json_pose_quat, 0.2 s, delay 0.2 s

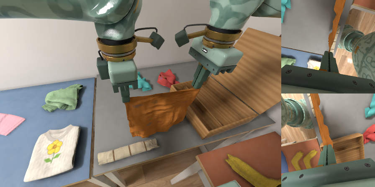R 383 -253 279, 0 1 -100, 100 -1 -1, 1. L 382 -31 280, -1 0 -100, -100 0 1, 2. Base. Head -14 46. Camera 174 -20 502, 68 -17 -72, -25 -97 0
{"right": {"position": [0.383, -0.253, 0.279], "rotation": [0.004, -0.710, -0.704, 0.000], "gripper": 0.001}, "left": {"position": [0.382, -0.031, 0.280], "rotation": [0.002, 0.708, -0.706, -0.003], "gripper": 0.002}, "base": [0.000, 0.000, 0.000], "head": [-0.251, 0.798]}

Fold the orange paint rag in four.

{"right": {"position": [0.382, -0.254, 0.266], "rotation": [0.002, -0.711, -0.704, 0.002]}, "left": {"position": [0.381, -0.030, 0.267], "rotation": [0.003, 0.707, -0.707, -0.004], "gripper": 0.000}, "head": [-0.248, 0.799]}
